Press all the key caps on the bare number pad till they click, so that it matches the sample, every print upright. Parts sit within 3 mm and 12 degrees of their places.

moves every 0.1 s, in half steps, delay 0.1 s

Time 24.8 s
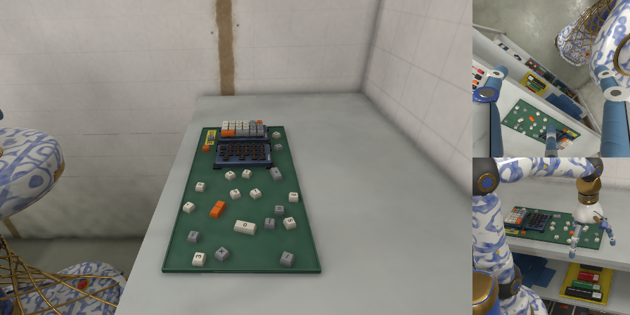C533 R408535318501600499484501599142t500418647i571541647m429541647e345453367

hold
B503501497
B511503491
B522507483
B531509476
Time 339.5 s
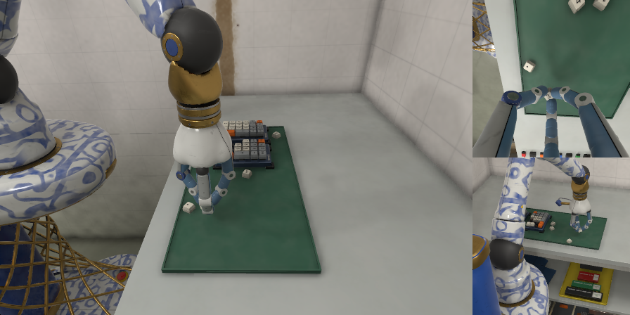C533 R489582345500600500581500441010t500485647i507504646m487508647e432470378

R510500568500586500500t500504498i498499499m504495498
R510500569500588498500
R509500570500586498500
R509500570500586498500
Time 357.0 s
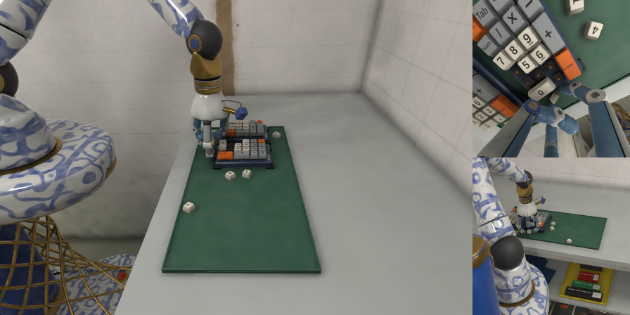C533 R485591399500600500409500459035t500528602i521512647m480512646e424477419

hold
Ri498499500m502499500
Rt500500501
Ri498499500m502499500
hold
Ri498499500m502499500
Rt500500499
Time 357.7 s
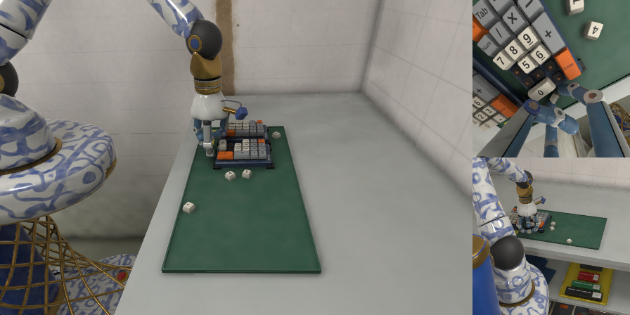C533 R485591399500600500409500459031t500528603i518510647m482510646e424477419

Ri498499500m502499500
Ri498499500
Rm502499500
Rt500500501i498499500
hold
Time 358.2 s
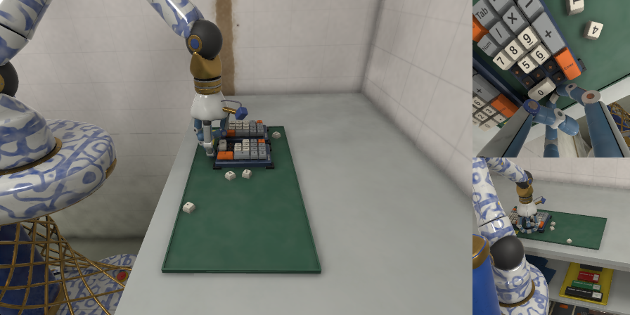C533 R485591399500600500409500459028t500529602i516509647m484509647e424477419

Rm502499500
Rt500500499
Ri498500500
hold
Rt500500501
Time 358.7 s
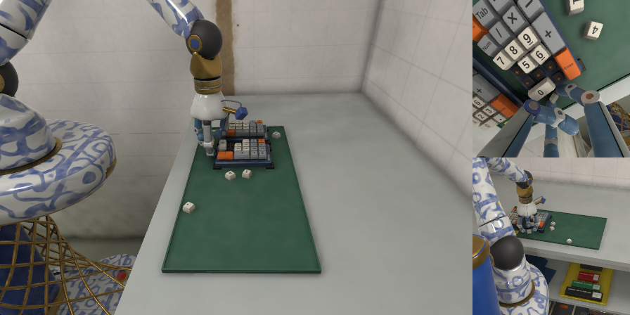C533 R485591399500600500409500459028t500529601i516509647m484509647e424477419

Ri498499500
hold
hold
hold
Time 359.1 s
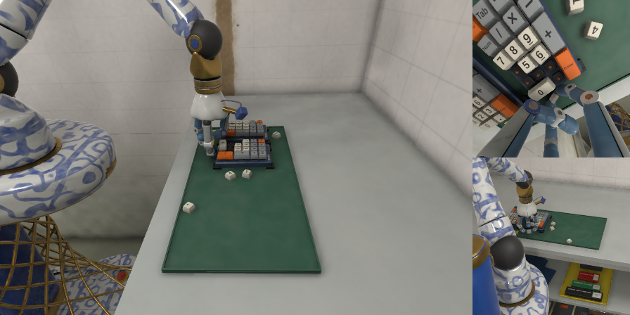C533 R485591399500600500409500459027t500529603i516509648m484509647e424477419

R500498500
R500496500
R500492500
R500490500
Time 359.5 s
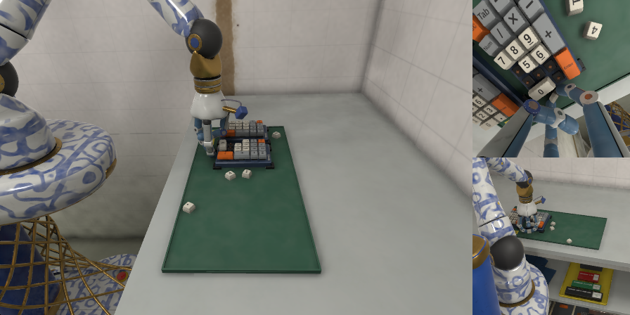C533 R485590399500600500409500459028t500529602i516509648m484509647e423477418

R500492500
R500494498
R500496492
R500498482
